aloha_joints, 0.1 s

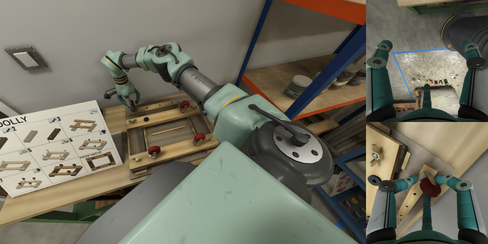R joints 90 16 -112 45 -100 88 -155, 658 -198 82, 0 0 -100, 91 -42 0, 44, tips 0 -30 146, 26 15 147, -26 15 147. L joints -10 121 11 123 -90 88 -81, 346 397 281, 0 0 -100, 0 -100 0, 142, tips 0 82 147, 71 -41 147, -71 -41 147. Torso joints 436. Base. Head -42 52. Camera 82 -49 604, 45 -42 -79, -68 -74 0
[-0.180, 2.108, 0.199, 2.139, -1.567, 1.531, -1.412, 1.00, 0.000, 0.082, 0.147, 0.071, -0.041, 0.147, -0.071, -0.041, 0.147, 1.566, 0.285, -1.956, 0.778, -1.742, 1.541, -2.701, 0.31, 0.000, -0.030, 0.146, 0.026, 0.015, 0.147, -0.026, 0.015, 0.147, 0.436, 0.000, 0.000, 0.000, -0.741, 0.908]

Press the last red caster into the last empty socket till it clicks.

[-0.181, 2.108, 0.200, 2.138, -1.567, 1.531, -1.412, 1.00, 0.000, 0.082, 0.147, 0.071, -0.041, 0.147, -0.071, -0.041, 0.147, 1.566, 0.285, -1.956, 0.777, -1.742, 1.541, -2.702, 0.24, 0.000, -0.026, 0.146, 0.022, 0.013, 0.147, -0.021, 0.012, 0.147, 0.436, 0.000, 0.000, 0.000, -0.741, 0.908]
